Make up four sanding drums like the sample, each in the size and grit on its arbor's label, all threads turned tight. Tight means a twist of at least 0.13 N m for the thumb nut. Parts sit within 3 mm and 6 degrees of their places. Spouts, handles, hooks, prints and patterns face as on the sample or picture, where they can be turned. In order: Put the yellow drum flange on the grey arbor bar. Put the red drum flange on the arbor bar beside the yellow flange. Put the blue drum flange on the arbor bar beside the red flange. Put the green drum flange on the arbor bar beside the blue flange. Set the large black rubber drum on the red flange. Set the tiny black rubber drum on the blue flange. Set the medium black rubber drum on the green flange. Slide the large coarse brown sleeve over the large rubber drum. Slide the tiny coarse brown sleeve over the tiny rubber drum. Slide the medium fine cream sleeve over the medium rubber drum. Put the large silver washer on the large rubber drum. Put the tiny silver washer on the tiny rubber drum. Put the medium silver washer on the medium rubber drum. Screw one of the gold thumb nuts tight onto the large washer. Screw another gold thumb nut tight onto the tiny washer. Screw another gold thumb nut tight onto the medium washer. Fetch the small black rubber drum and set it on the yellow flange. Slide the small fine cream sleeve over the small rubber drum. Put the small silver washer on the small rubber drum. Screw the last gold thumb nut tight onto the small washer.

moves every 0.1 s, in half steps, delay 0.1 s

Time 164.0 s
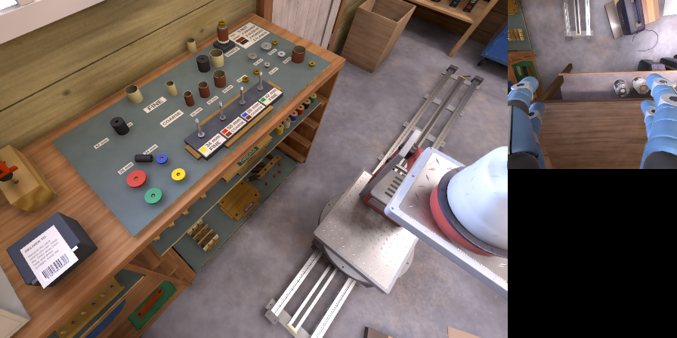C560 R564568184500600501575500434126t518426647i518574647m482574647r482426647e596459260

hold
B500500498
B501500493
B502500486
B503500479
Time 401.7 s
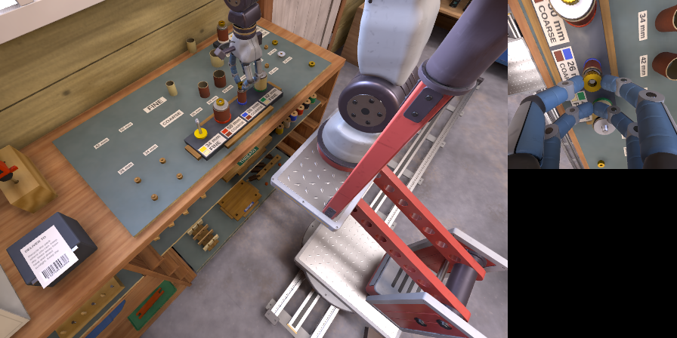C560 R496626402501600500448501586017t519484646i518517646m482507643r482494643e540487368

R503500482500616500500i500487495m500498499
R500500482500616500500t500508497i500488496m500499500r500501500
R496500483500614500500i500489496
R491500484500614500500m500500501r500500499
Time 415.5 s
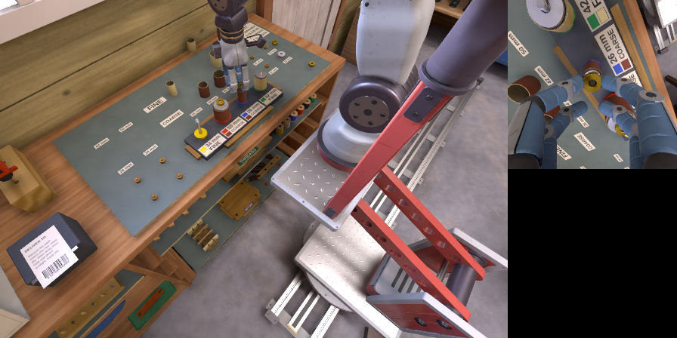C560 R488626399501600499522499403018t518484647i518518647m482512645r482488645e535488368

R504500517500614500500t500513495m500493497r500507497
R507500515500614500500i500480492m500495498r500506498
R510500515502614499500t500512496
R513500512502614499500i500481493m500495499r500505499
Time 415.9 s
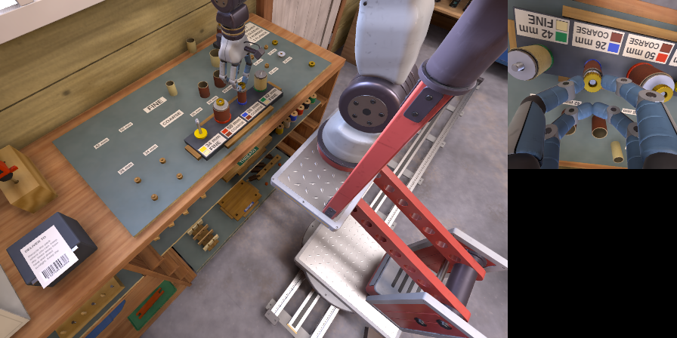C560 R488626402501600499443500418017t518484646i518517646m482506642r482494642e535489370

R516500510500614500500t500511496i500482493m500496499r500504499
R518500506500616500500t500510496i500484494m500498499r500502499
R517500501500616500500t500508497i500486495m500500499r500501500
R517500499502614499500t500506498i500489497m500502501r500498501
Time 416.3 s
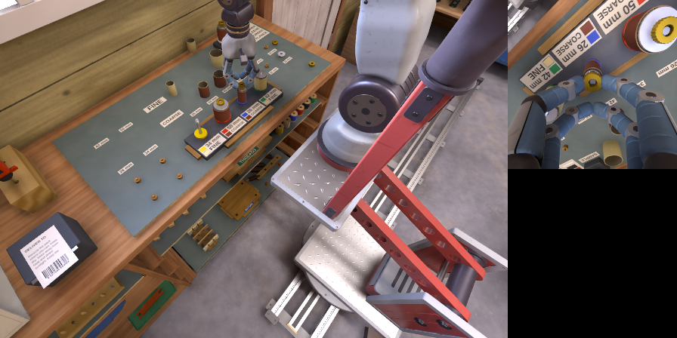C560 R491626404501600499401501488017t518484647i518517647m482506643r482494643e537488371

R517500496502614499500i500490497m500503501r500497501
R516500491500614500500t500506498
R514500488500614500500t500506498i500491497m500502501r500497501
R511500485500614500500
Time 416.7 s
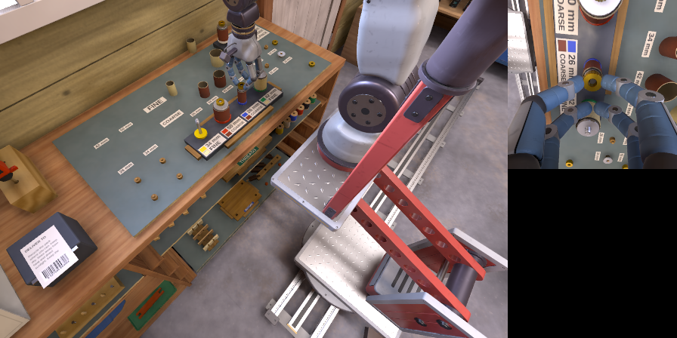C560 R495626403501600499425501566018t518484647i518518647m482509644r482491644e539487369

R507500484502614499500i500490497r500499501
R503500482502616499500
R500500482500616500500
R497500481500614500500
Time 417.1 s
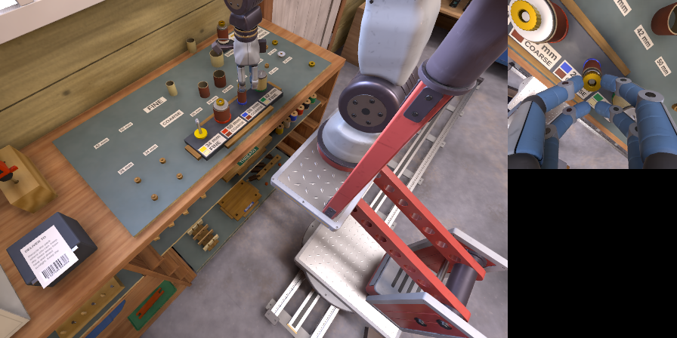C560 R496626399501600500498500600018t518483647i518517647m482510644r482490645e540487368

R493500482500614500500i500492497
R490500485500614500500t500506498m500501500r500499500
R487502488500614500500i500493497
R485502492500616500500t500505498i500493498m500502501
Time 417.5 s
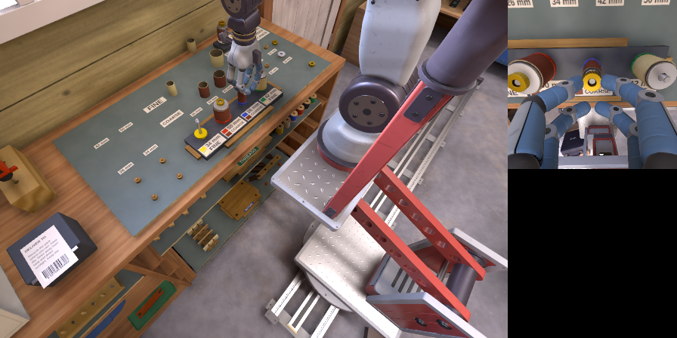C560 R495626396501600499573500568018t518483647i518517647m482510644r482490645e540487366

R483500496500616500500t500506498i500492497m500501500
R483500499500614500500t500507497i500490497m500498499r500502499
R483500501500606500500t500508497i500489497m500496499r500503499
R488500502500568500500t500509497i500488496m500496499r500504499
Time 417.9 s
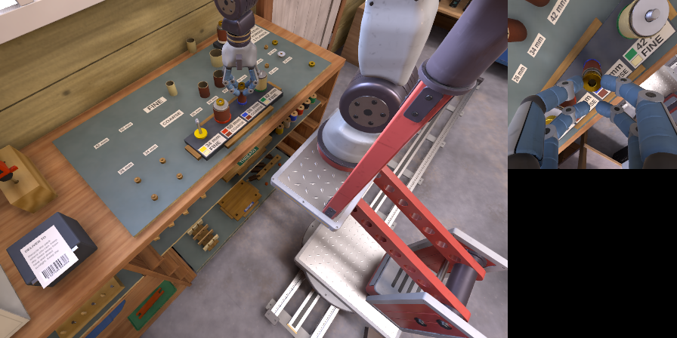C560 R491626395501600499600499492018t518483647i518517647m482511644r482489645e538487366

R496500501500528500500i500487496m500496499r500504499
Rm500499499r500502499
Rt500507497i500489496m500501500r500499500
Rt500505498i500493497
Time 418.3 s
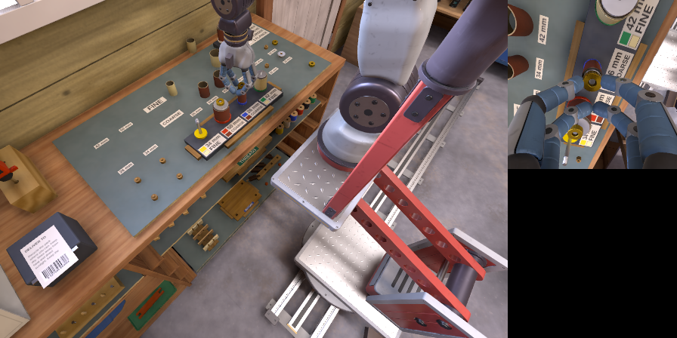C560 R490626395501600500592499461018t518484647i518517647m482508643r482493643e537487367

R500500500500496500500t500502499i500497499r500499500
Rt500499500i500501500m500499500r500501500
R502500499500494500500m500501500r500500501
R502500499500490500500t500499500i500501500r500499500
R503500500500482500500t500499500m500502500r500498500
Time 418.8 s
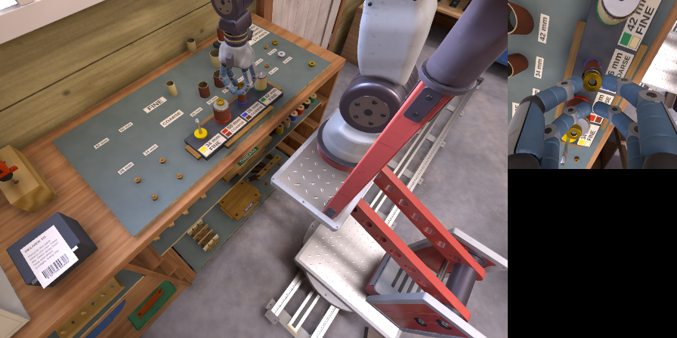C560 R490626395501600500593499464021t518482647i518519647m482508643r482492644e537487366

R504500499500470500500t500497500i500503500m500503501r500496500
R512500498500438500500t500495500i500505500m500509502r500491501
R514500498500406500500t500497500i500504500m500510502r500490502
R517500501500390500500i500501500m500509502r500491502
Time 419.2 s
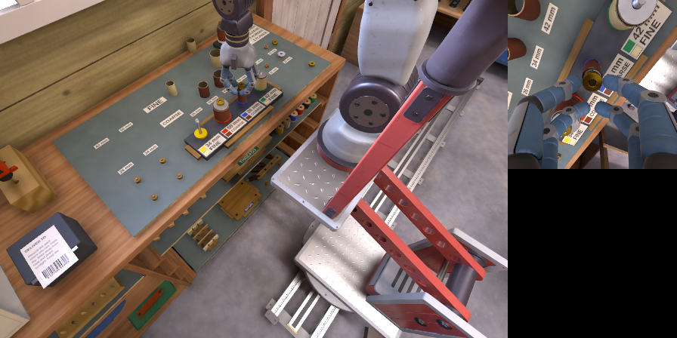C560 R491626395501600500599499490026t518479647i518521647m482512644r482488644e538487366

R516500507500386500500m500506502r500494502
R516500510500386500500
R513500512500388500500
R510500512500388500500m500501500r500499500
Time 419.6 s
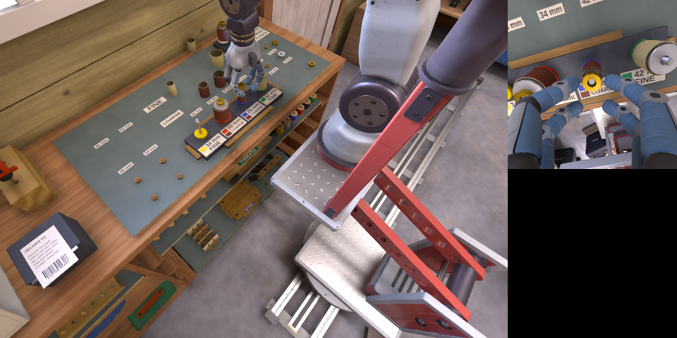C560 R495626396501600500569500573029t518478647i518523647m482521647r482479647e540487366

R507500515500386500500m500501500r500499500
R504500517500386500500
R500500518500386500500
R497500518500386500500
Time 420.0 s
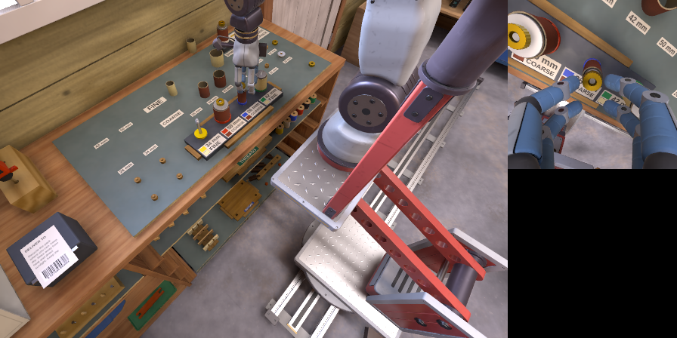C560 R496626399501600500503500600029t518478647i518522647m482522647r482478647e540487367

R493500516500386500500
R489500515500386500500
R486500512500386500500
R487500509500388500500
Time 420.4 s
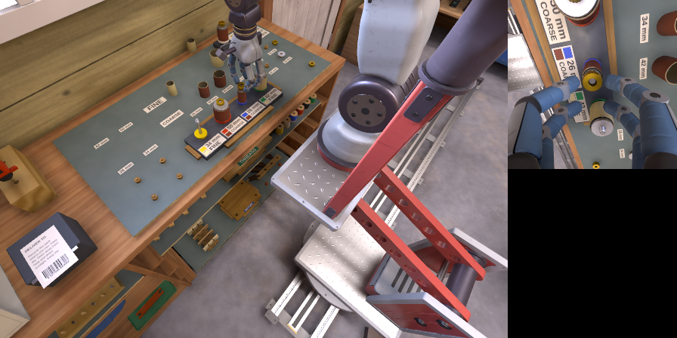C560 R495626403500600499428501570029t518478647i518522647m482522647r482478647e539487369

R484500506500388500500
R483500501500386500500
R482500497500386500500
R483500496500386500500
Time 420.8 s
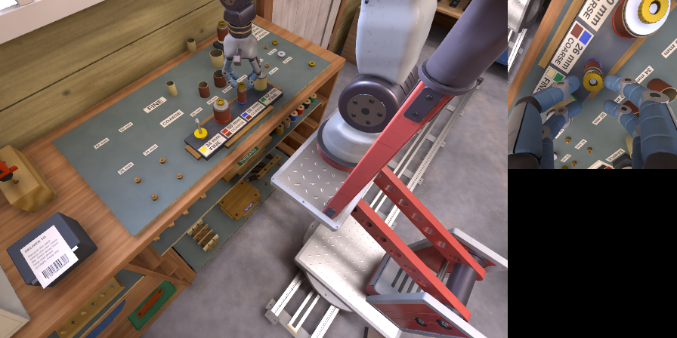C560 R492626404501600499400501494029t518478647i518522647m482522647r482478647e537488370

R484502493500386500500
R487502488500386500500
R490500485500388500500
R493498485500388500500
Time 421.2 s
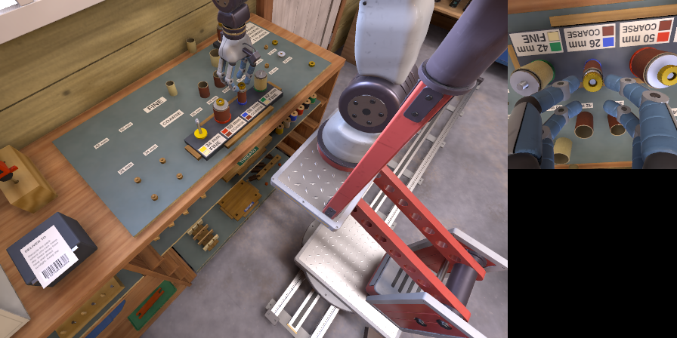C560 R488627402501600499437500422029t518478647i518522647m482522647r482478647e535489370

R496500483500386500500
R500500482500386500500
R503500482500386500500
R505500485498388501500
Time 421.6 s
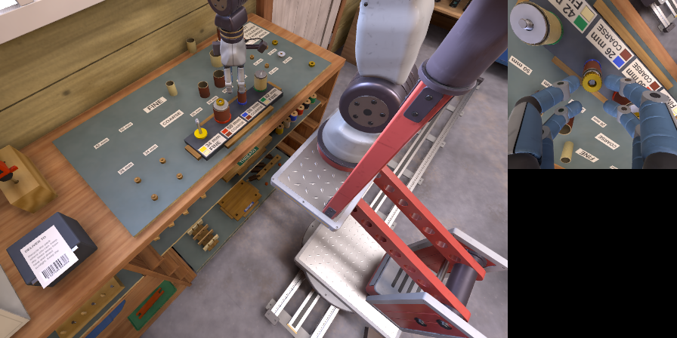C560 R488626399501600500515500401029t518478647i518522647m482522647r482478647e535488368

R507500486498394501500
R506500492500432500500
hold
hold
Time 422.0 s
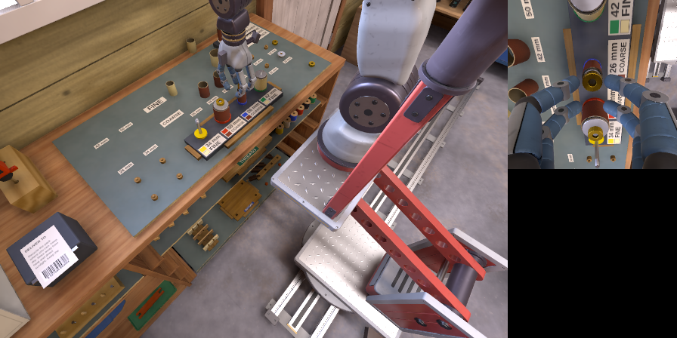C560 R489626396500600499575499434029t518478647i518522647m482522647r482478647e536488367

hold
R500500500500506500500t500504500i500495500m500496500r500503500
R498500501500512500500t500506500i500494500m500495500r500505500
R498500501500514500500t500506500i500494500m500495500
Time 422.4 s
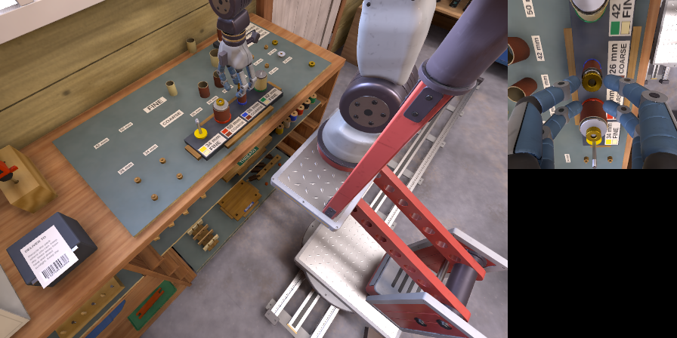C560 R489627396501600500574499433025t518480647i518520647m482520647r482479647e536488367

R498500504500520500500t500501500i500498499m500496500r500505500
R495500507500554500500t500506498i500491497m500493498r500506498
R492500512500592500500t500511495i500483493m500487494r500512495
R493500516500610500500t500514494i500480492m500484493r500515493
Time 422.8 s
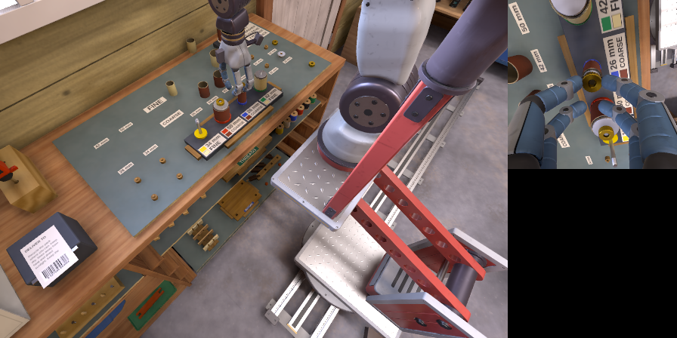C560 R488627397501600500551499414019t518482647i518517647m482514646r482486646e536488368

R497500518500614500500t501512495i500482493m500489495r500510495
R500500518500616500500t501513496i500481493r500507498
R506500519500616500500t501512496r500505499
R509498516500614500500i500482493
